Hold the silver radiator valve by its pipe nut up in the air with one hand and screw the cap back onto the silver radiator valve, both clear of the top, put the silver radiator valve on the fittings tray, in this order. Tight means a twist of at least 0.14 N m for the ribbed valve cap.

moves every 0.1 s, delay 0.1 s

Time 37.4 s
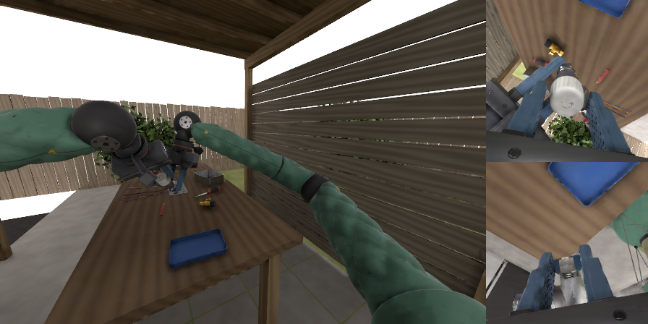C513 R443555375478595480596518479027e569558384 L443542362503569573421546460043e331529268

L501499499498461458500
L501499499498460458500e500515509
L501498499498461459500
L502498499499460458500
L501499499499460458500
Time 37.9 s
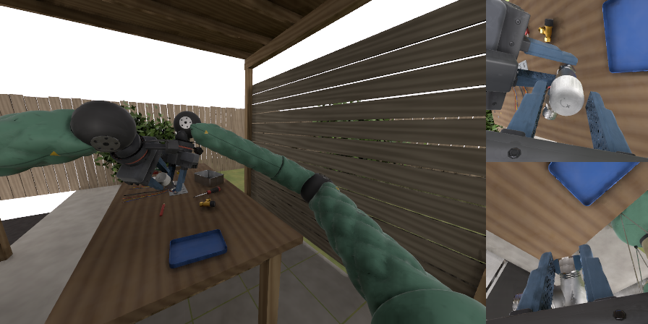C513 R443556375478595480596518479027e569558384 L443543362503569572501572431043e331534271

L501499500498461459500e501517509
L501499499498460458500
L501498499498460458500
L502498499499463460460
L501498499499475474460
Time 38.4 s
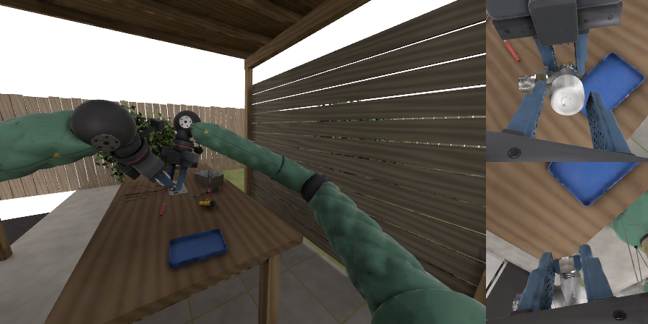C513 R443555375477595480596518479027e568557384 L443542362503569572586535463043e332541275

L501499499500489488460
hold
L501498499500500500490
L501498499500500500490
L501499499500500500490
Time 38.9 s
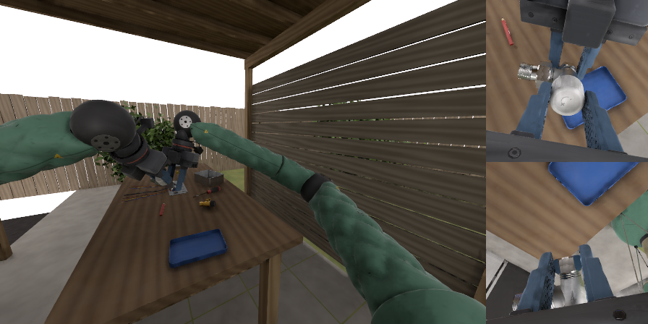C513 R443555375478595480596518479027e569557384 L443542362503569573595520477033e332544277

hold
R501498499500500501500
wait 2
L501498499501514516500e499495497
L501498499501529532500
L501498499502537540500
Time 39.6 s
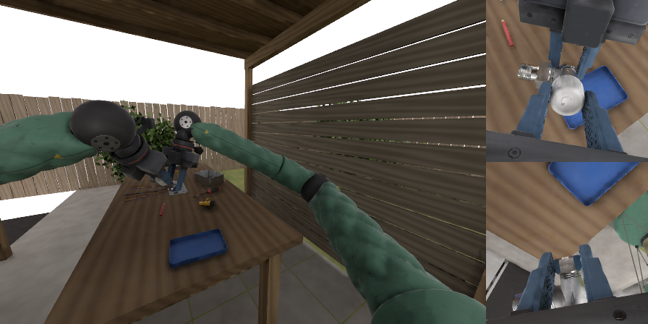C513 R443555375477595480596519478027e569558384 L443542362503568573592527471033e332543276

L501499499502538540500
L501499499501537539500
L501499499501538540500e499491494
L501499499501538540500
L501498499501535537500
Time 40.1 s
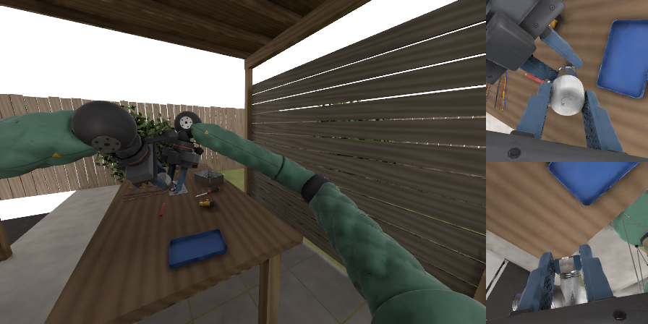C513 R443556375477595480596519479027e569558384 L443542362503568573519571433033e331536272

L501499499501523524500
L501499499500509510500
hold
hold
L501499499499505505500
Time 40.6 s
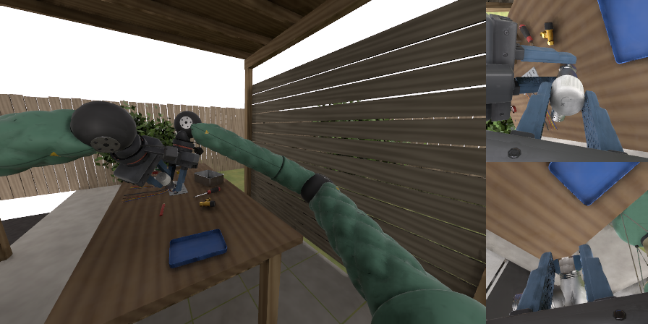C513 R443555375477595480596519479027e569558384 L443542363503568573471571436033e331533270

L501499499500509510500
L501499498500511512500
L501499498500511512500e500498499
L501499499500511512500
L501498499500511513500
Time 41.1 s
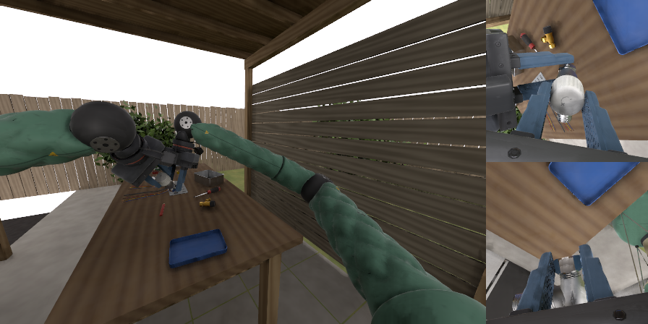C513 R443556375477595480596519479027e569558384 L443542362503568573452566441033e331532269

L501499499500511512500
L501499499500511512500
L501499499500511513500
L501499498500511513500
L501499498500511512500
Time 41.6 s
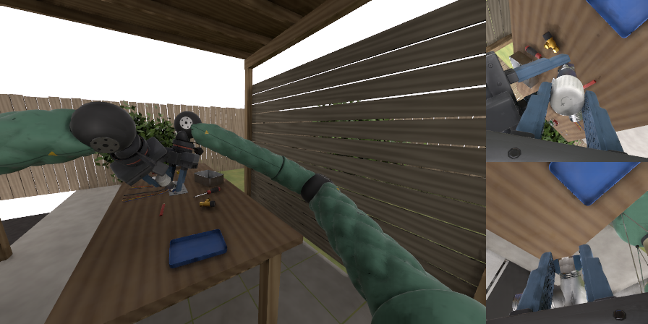C513 R443556375477595480596519479027e569558384 L443542363503568573427551455033e331530268

L501499499500511512500
L501498499500509510500
R501498499500500500500 L501499499500499499500
hold
hold
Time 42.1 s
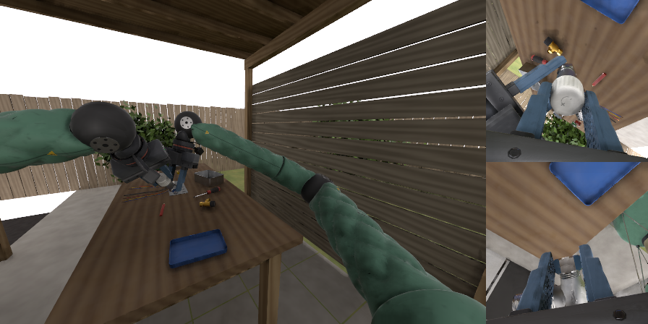C513 R443556375477595480596519478027e569558384 L443543362504568573417542465033e331529268

hold
hold
L501498499500499499529
hold
hold
hold
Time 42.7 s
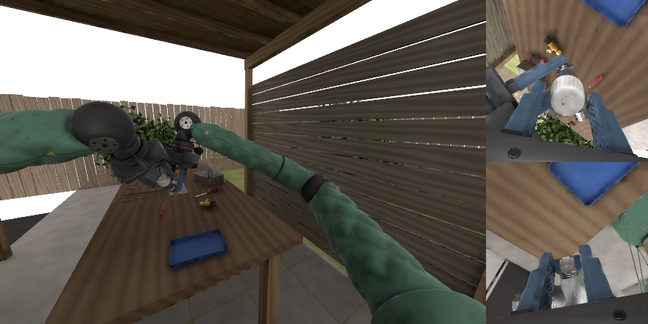C513 R443556375477595480596519478027e569558384 L443543362504568573419545462063e331530268

hold
L501494494
L501488487
L498480478
R502499499 L494475471
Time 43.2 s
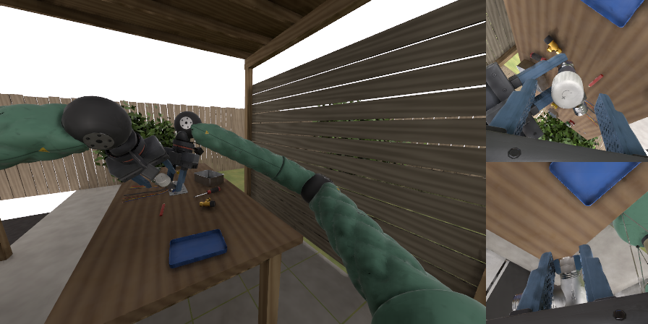C513 R443556375477595480596519478027e569558384 L443539358504568573419545462062e330528265

R503505501501500500500 L484475467
R506513504504499499500 L474477466e482502462
R509525508508498498500 L465483469
R512534512511498496500 L459487471
R515540514514497495500 L457491473
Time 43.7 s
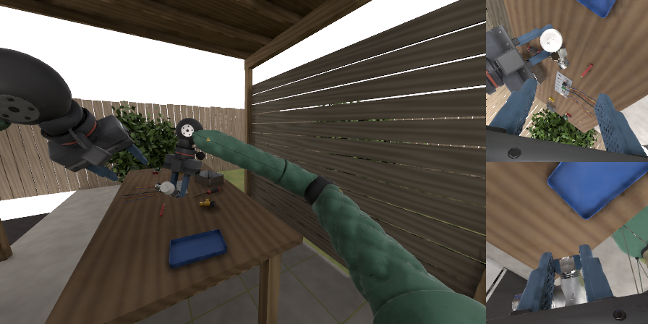C513 R446564378479597487596519482027e572560384 L430530344504568573419545462062e324527250

R516539515517497495500 L458492474e481520452
R515537514518497494500 L461492476e485518455
R515536514518497494500 L464491477e488517458
R515536514518497494500 L470493481
R515538514518497494500 L474494483
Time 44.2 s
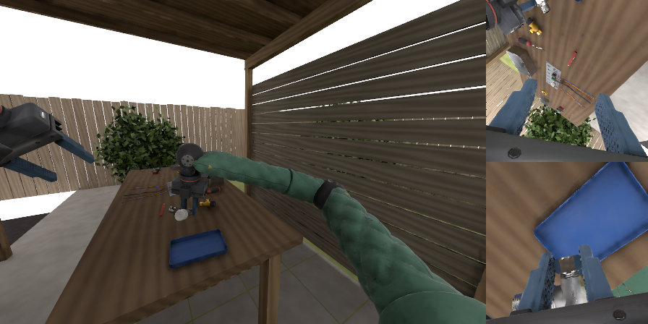C513 R453584386489598516599513491027e579563384 L410526331504568573419545463062e315536225

R513537513516497495500 L480495488
R511535511514497496500 L485495490
R508533508512497496500 L492497494
R506529505509498497500 L498498497
R504523503505499499500
